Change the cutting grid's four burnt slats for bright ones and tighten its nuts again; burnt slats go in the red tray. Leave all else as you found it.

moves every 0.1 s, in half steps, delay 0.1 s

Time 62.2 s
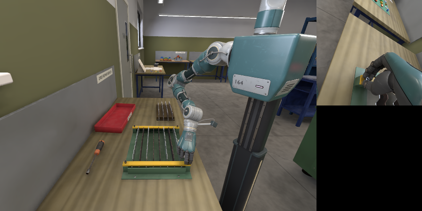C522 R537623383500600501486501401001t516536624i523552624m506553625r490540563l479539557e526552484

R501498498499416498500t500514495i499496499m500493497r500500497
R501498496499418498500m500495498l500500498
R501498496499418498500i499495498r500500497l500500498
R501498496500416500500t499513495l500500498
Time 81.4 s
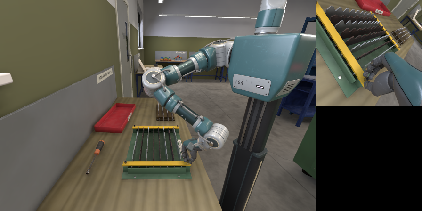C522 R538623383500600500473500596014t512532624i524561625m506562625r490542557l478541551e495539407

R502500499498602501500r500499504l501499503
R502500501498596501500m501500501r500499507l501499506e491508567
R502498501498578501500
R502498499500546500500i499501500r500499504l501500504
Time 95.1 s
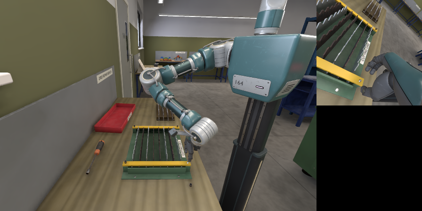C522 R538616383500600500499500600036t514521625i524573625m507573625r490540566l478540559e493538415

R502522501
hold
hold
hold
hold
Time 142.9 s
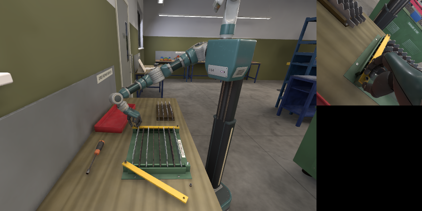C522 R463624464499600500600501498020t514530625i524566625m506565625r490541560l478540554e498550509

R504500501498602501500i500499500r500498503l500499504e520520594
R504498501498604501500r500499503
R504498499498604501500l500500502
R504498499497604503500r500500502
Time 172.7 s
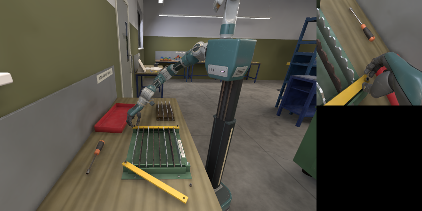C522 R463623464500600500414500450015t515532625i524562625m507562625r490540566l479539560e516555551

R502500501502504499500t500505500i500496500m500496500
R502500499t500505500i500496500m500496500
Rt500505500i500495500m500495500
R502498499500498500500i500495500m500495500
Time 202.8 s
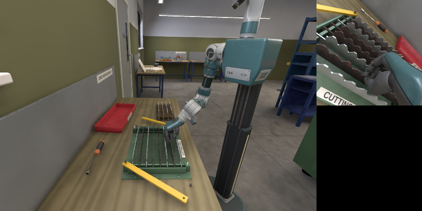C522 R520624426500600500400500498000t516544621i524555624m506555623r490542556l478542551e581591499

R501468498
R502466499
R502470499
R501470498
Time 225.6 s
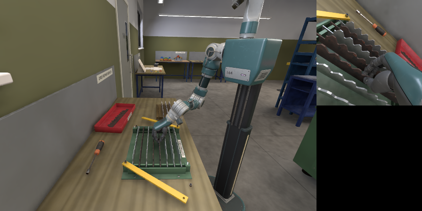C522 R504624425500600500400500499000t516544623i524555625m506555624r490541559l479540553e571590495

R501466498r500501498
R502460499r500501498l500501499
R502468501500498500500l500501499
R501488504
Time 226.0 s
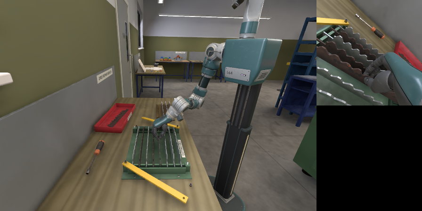C522 R504618424500600500400500498000t516544623i523555625m506555623r490542556l478541551e570590494

hold
hold
R501494516
R500490527
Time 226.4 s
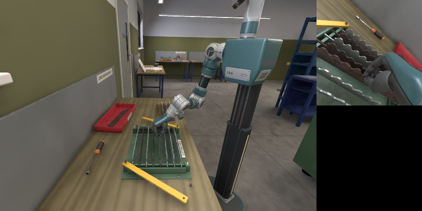C522 R504617424500600500400500498000t516544623i523555625m506555623r490542556l478542551e570590495

R500490535
R500488535
R502472527
R499452517t506543468i494472484m498480488r499501500
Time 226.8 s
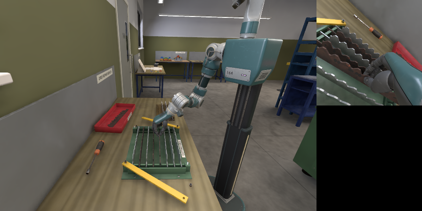C522 R504615430500600500400500498000t516544623i523555625m506555623r490542556l478542551e570590499

R495440510e474494497
R484440517e467492501
R462454547502502499500e469488522
R441474576500504500500e472482546
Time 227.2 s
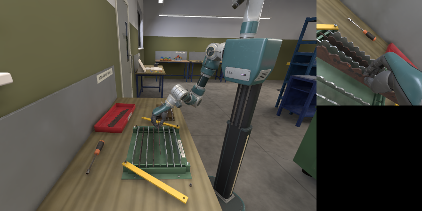C522 R501603434500600500400500498000t516544623i523555625m507555624r490543556l478542551e564588501

R428488594500504500500
R425494599500504500500
R425496597500504500500
R424496596500504500500t507542469m498479486
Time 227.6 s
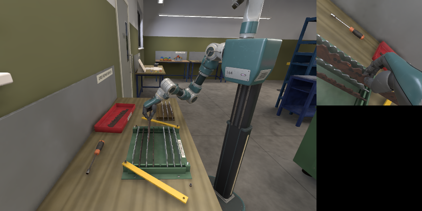C522 R483602457501600500400501501000t516544623i524555625m507555624r490543556l478542551e560583513

R424496596501504502500
R425496597501504502500
R425498599501504502500
R425496597501504502500e472466538
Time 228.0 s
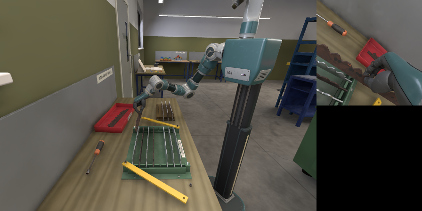C522 R468602476501600500400501503000t516544623i523555625m505555624r490543556l478542551e556577522

R424496596501504502500e466464533
R424494596501504502500
R425494597501504502500
R425496597501504502500
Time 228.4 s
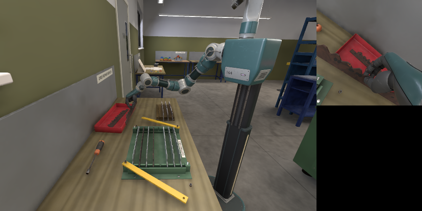C522 R450602497500600500400500506000t516544623i523555625m505555624r490543556l478542551e548570528

R429504592501504502500
R437518581
R460546554501502502500
R483570526t506542470
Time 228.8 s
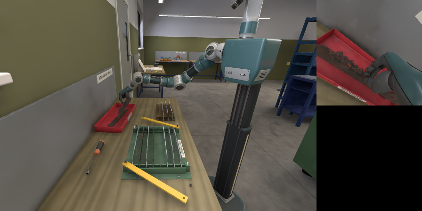C522 R435606516500600500400500508000t516544623i523555625m505555624r490543556l478542551e540564527

R499582504
R503578497
R507562494
R503540497
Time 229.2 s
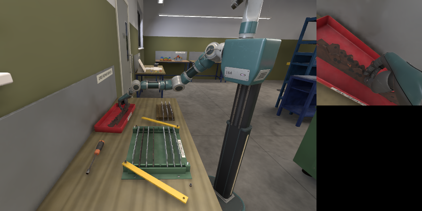C522 R434625517500600500400500508000t515544623i523555625m505555624r490543556l478542551e540567523

R498522499
R492512500
R487506500
R487504500
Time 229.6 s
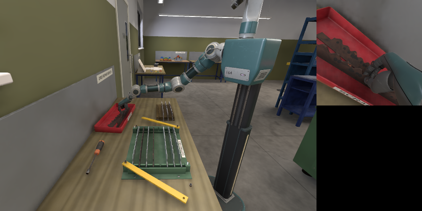C522 R432629517500600500400500508000t515544623i523555625m505555624r490543556l478542551e537567520

R487506500
R487508500t507541471i494472483m499478486
hold
R501504498502500499500
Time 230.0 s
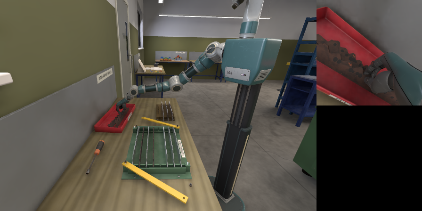C522 R428630518500600500400500508000t515545622i523555625m506556625r490543556l478542551e533565517

R506502498t506539472m498477484
hold
R502496499
hold
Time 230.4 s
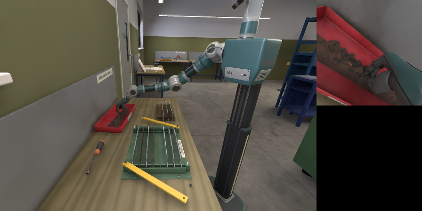C522 R428630518500600500400500508000t515545622i523555625m506556625r490543556l478542551e533564517

hold
Rt506539473i493470482
R506496498
R504494499
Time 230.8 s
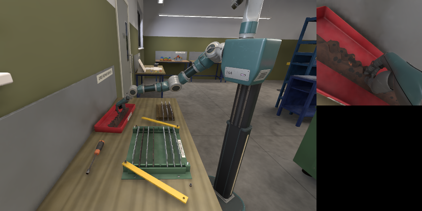C522 R428630518500600501400500508000t516545622i524555625m506556625r490543556l478542551e533565517

hold
hold
hold
hold
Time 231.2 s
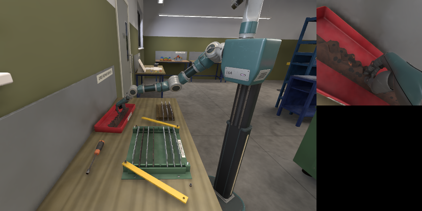C522 R428629518500600501400500508000t516545622i524555625m506556624r490543556l478542551e533565517

Rt506538474m498476484
hold
hold
R506500498t504534480i494474486m499480487
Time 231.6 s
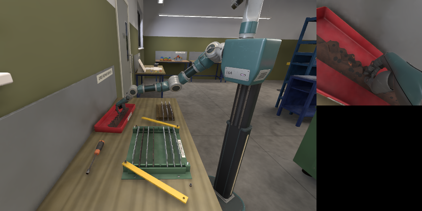C522 R428629518500600500400500508000t516545622i524555625m506556624r490543556l478542551e533565517

R508508498t501515493i497489495m499491495
Rt500499500i500501500m501500500
Rm501501500
Rt500498500i501501500m501501500
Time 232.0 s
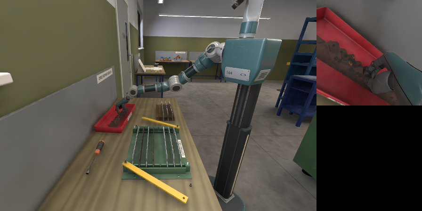C522 R428630518499600500400499508000t515543622i524558626m506558625r490543556l478542551e533565517

R504502499t500498500i500501500m500501500
R499488498t500495500i500503499m500504499
R496476499t500492501i499504499m500505499r500498504l500500503
R496458499t500493501m500505500r500499504l501498505
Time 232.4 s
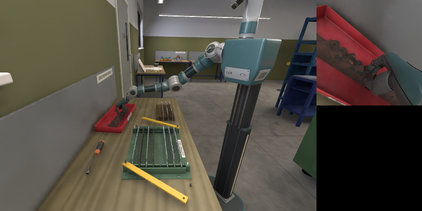C522 R428629517500600500400500508006t515539623i524560625m506561625r490543556l478542551e533564517

R504446501t500495502i499502500m500502501r500499507l500499503
R528440510t500497501m500500501r500499505l501498504
R556442521498498501500i500499500m500497500r500499505l501499504
R591462533498496501500r500500502l501499503
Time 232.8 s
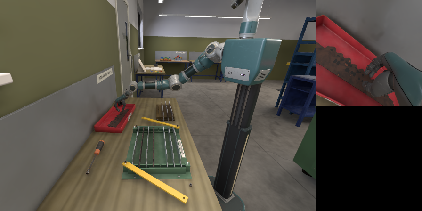C522 R430618519500600501400500508016t515533624i523563625m506564625r490541564l478540557e539565525

R616486541499496498500r500500501l500500502
R628498545499496498500r500500501
R628498545498494499500
R628500545e621502548
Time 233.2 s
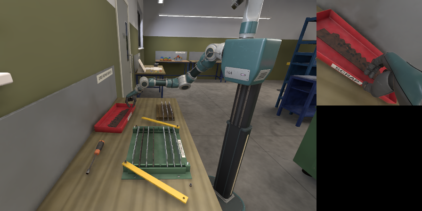C522 R458614530500600500400500505014t515532624i523562625m506562625r490540566l478539559e564567542

R628500545499496498500e622500537
R630502545499496498500
R629500547500494500500
R629500547
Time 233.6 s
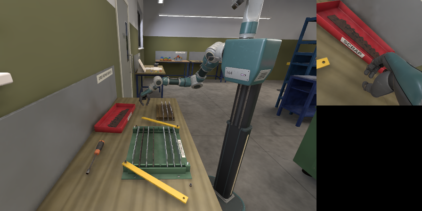C522 R482614539500600500400500502014t515532624i523562625m506562625r490540566l478539559e591566548

R624500547499496498500
R612500540499496498500
R591502533
R558514520499498498500
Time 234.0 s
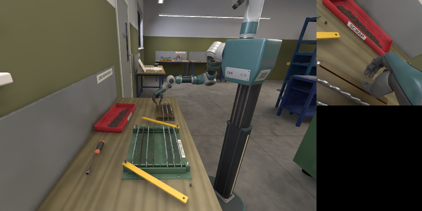C522 R507613548500600500400500499014t515532624i523562625m506562625r490540566l478539559e615559548

R528524509
R509520502
R501506498500500500500
hold
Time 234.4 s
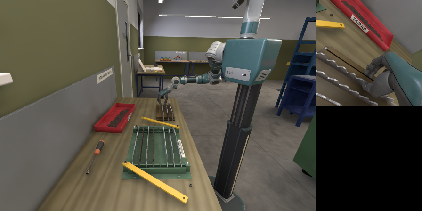C522 R513617551500600500400500498014t515532624i523562625m506562625r490540566l478539559e618558548

hold
hold
hold
R497500497
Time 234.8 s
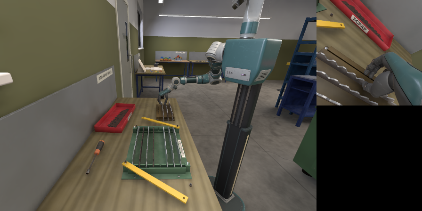C522 R513616551500600500400500498014t515532624i523562625m506562625r490540566l478539559e618558548

R496500495
hold
R499500496
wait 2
R499518498
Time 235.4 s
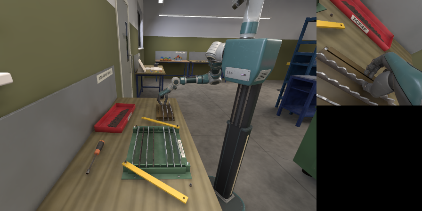C522 R513617550500600500400500498014t515532624i523562625m506562625r490540566l478539559e618558548

R501536498
R501542498
R499536498
R499522498
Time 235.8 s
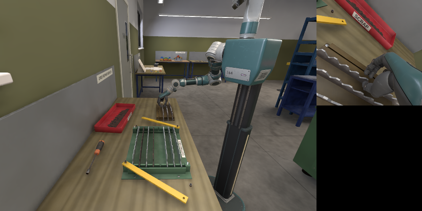C522 R513624550500600500400500498014t515532624i523562625m506562625r490540566l478539559e616561546

R501506498
hold
hold
Rt500502500i500498500m500498500
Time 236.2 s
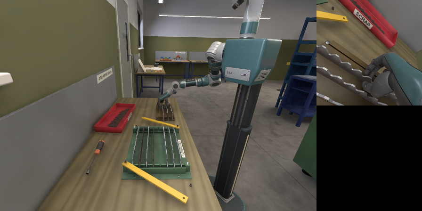C522 R513626550500600500400500498014t515532624i523562625m506562625r490540566l478539559e617561546

Rt500504500i500496500m500496500
Rt500504500m500496500
Rt500504500i500496500m500495500
Rt500504500i500496500m500495500
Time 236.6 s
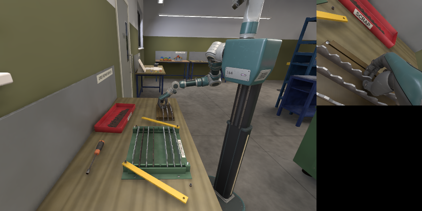C522 R513626550500600500400500498006t515537624i523558625m506557625r490540566l478539559e617561546

Rt500504500i500496500m500495500
Rt500504500i500496500m500495500
Rt500499500i500495500m499500500
Rt501511496i499496498m499495497r500500499
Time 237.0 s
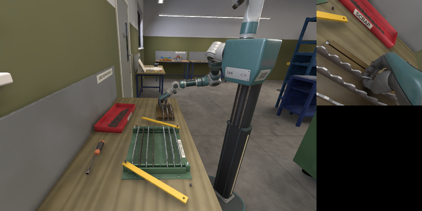C522 R513625550500600500400500498001t515538625i524553626m506554626r490540566l478539559e617561546

Rt504531484i497487493m499486491r500500497l501500498
Rt507546469i495479487m498477485
Rt508548465i494476486m498475483r500500497l501500497
Rt508546466r500500497
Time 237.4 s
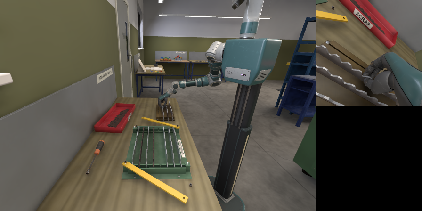C522 R513626550500600500400500498000t515542623i523553625m506553625r490540563l479539557e617561545

Rt508545467i494475486l501500498
Rr500500497l500500498
Rl500500498
R501494498
R501476498r500501497l500501498
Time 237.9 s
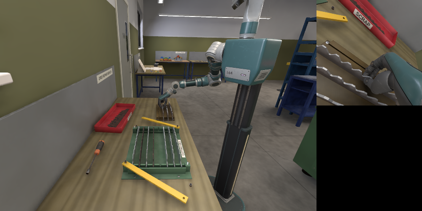C522 R513626550500600500400500498000t516542623i524553625m506553625r490540560l479539554e617561545

R499454498
R499436498
R500428494r500501499l500501499e503482512
R497426476e500506494
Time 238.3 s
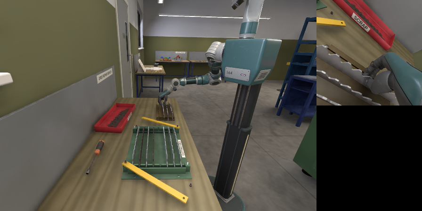C522 R513616550500600500400500498000t516542623i524553625m506553625r490541557l478540552e618558548

R493432450e495522485
R491456413r500501499l500501499e487530479
R491480384e481538472
R490494367
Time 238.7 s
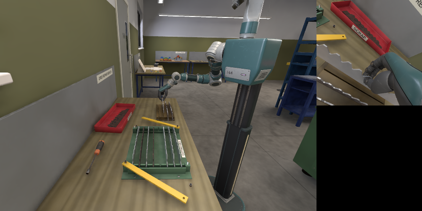C522 R512605534500600500400500498000t516542623i524553625m506553625r490542556l478542551e617564542

R489498365
R488498368e457542473
R490498367e451542469
R490498367500498500500
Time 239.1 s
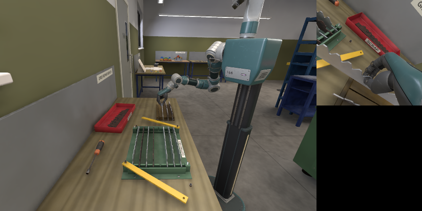C522 R509605505500600500400500499000t516542623i524553625m506553625r490542556l478542551e608574535

R490498367
R492498367
R492496367
R492496367
